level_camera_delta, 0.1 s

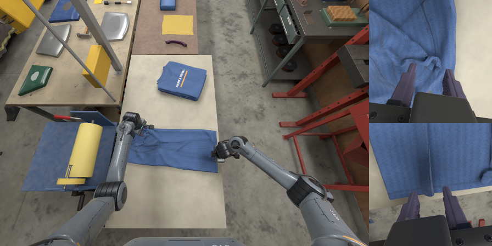R 195 914 130, 0 100 0, 0 0 100, 40. L -271 894 289, 0 100 0, 37 -1 93, 45. Base. Head 0 69. Camera 980, 0 93 36, 100 0 0

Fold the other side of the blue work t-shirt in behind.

R500511500 L501505505500484500500 B500500500
